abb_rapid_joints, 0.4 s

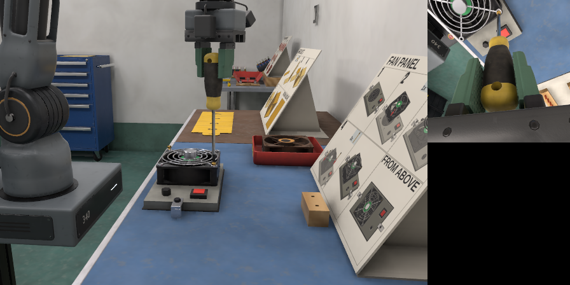R joints 7 3 99 0 79 -74, 443 -49 236, -1 0 -100, 92 -39 -1, 31. Torso joints 398. Base. Camera 503 -768 288, -8 97 -25, 100 9 1
MoveAbsJ [7.2,2.5,98.6,-0.1,79.3,-74.4], vmax, fine, tool0;
g_MoveTo 31.3;
Set_torso [398.5];
Set_base [0.0,0.0,0.0];

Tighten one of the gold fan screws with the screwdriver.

MoveAbsJ [7.2,2.8,99.5,-0.1,78.2,-74.4], vmax, fine, tool0;
g_MoveTo 21.8;
